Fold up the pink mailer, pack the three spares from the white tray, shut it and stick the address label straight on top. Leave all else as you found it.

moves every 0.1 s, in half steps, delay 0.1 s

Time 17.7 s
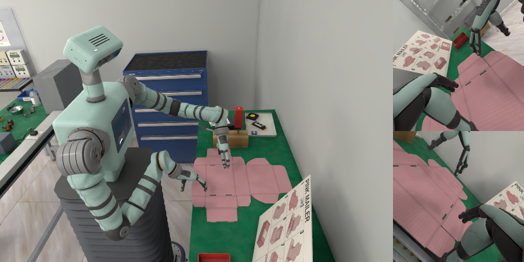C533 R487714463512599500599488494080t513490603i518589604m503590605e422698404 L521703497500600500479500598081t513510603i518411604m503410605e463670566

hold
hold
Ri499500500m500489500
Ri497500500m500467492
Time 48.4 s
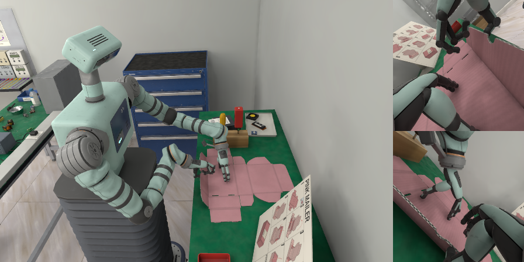C533 R501717486527596500596473501031t513509591i513570591m505536563e441692416 L521727500502600498477503597081t513509602i518411604m503410605e456680561

hold
hold
Rt500501500
hold
hold
hold
hold
Rt500501499
hold
hold
Lm501507503
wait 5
Lm502507502
hold
hold
R483504493501500506500
R463514488500500510500
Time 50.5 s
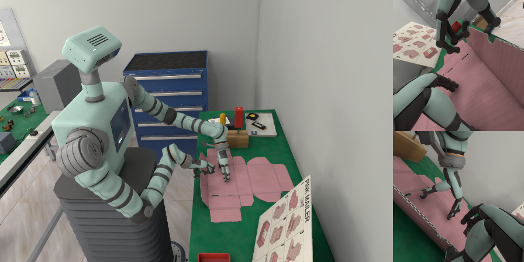C533 R500717485526597500597474501031t513509591i513570591m505536563e441692416 L521727500502600497477503597081t513509602i518411604m504410605e456680561

R463526488500500512500e478510490
R476536488500500512500e486506490
R488542490500500514500t500499500e492502491
R496542490500500512500e499500494 Lm501508502
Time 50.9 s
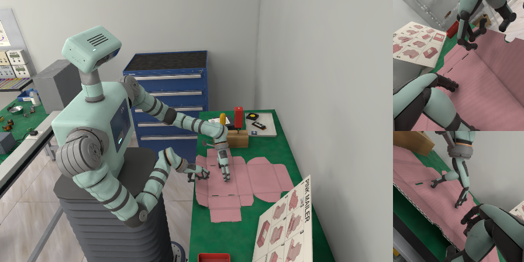C533 R493724483518598500598482501030t513510591i513570591m505536563e437694413 L521727500502600497477503597081t513509602i518411604m504410605e456680561

R511522494499500508500e508498499 Lm501508501
R524500498e517494505
R528484499
R526474500
